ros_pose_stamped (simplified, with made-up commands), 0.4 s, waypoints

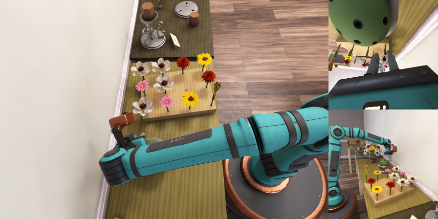R 696 90 173, 6 -64 -77, 89 38 -24, 24. Base. Camera 484 285 888, 18 -42 -89, -97 -22 -9
pose: {position: {x: 0.6964, y: 0.0896, z: 0.1728}, orientation: {x: 0.484, y: 0.806, z: -0.273, w: 0.202}}
gripper: {position: 0.0238}
base: {forward: 0.0000, left: 0.0000, turn_left: 0.000}

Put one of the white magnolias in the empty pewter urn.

pose: {position: {x: 0.7482, y: 0.0132, z: 0.1035}, orientation: {x: 0.613, y: 0.642, z: -0.363, w: 0.284}}
base: {forward: 0.0001, left: -0.0002, turn_left: 0.000}
